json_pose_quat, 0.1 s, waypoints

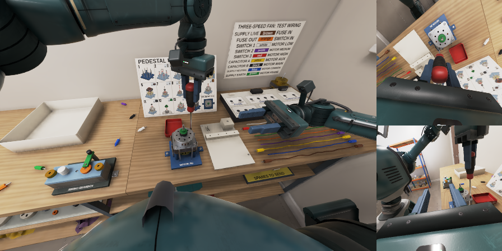R 326 -215 240, 0 100 0, 100 0 0, 48. L 452 -81 257, -1 0 -100, 72 69 -1, 29. Base. Head -10 45. Camera 109 -13 472, 70 -12 -71, -17 -99 0
{"right": {"position": [0.326, -0.215, 0.240], "rotation": [0.499, -0.500, -0.500, -0.501], "gripper": 0.048}, "left": {"position": [0.452, -0.081, 0.257], "rotation": [0.003, -0.392, -0.920, 0.004], "gripper": 0.029}, "base": [0.000, 0.000, 0.000], "head": [-0.166, 0.785]}

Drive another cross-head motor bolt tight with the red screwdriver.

{"right": {"position": [0.326, -0.214, 0.240], "rotation": [0.499, -0.499, -0.500, -0.502]}, "left": {"position": [0.451, -0.081, 0.257], "rotation": [0.002, -0.153, -0.988, 0.005], "gripper": 0.000}, "base": [0.000, -0.001, 0.000], "head": [-0.165, 0.785]}
